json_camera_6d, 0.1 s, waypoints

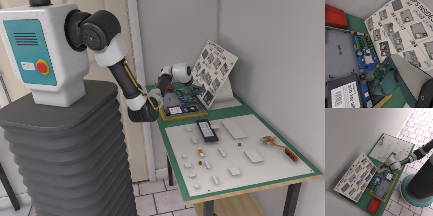R 149 -44 1355, 7 88 48, 57 -43 70, 18, tips 17 23 107, 17 68 108, 7 44 67, -10 42 59, -22 40 54. Base. Camera 642, -7 -89 -46
{"arm": {"position": [0.149, -0.044, 1.355], "rotation": [-0.820, -0.225, 0.527, 0.569, -0.426, 0.703], "gripper": 0.018, "thumb": [0.017, 0.023, 0.107], "index": [0.017, 0.068, 0.108], "middle": [0.007, 0.044, 0.067], "ring": [-0.010, 0.042, 0.059], "little": [-0.022, 0.040, 0.054]}, "base": [0.000, 0.000, 0.000]}

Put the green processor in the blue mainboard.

{"arm": {"position": [0.145, -0.063, 1.394], "rotation": [-0.487, -0.399, 0.777, 0.870, -0.303, 0.390], "gripper": 0.016, "thumb": [0.017, 0.023, 0.106], "index": [0.017, 0.064, 0.106], "middle": [0.007, 0.044, 0.067], "ring": [-0.010, 0.042, 0.059], "little": [-0.021, 0.041, 0.054]}, "base": [0.000, 0.000, 0.000]}
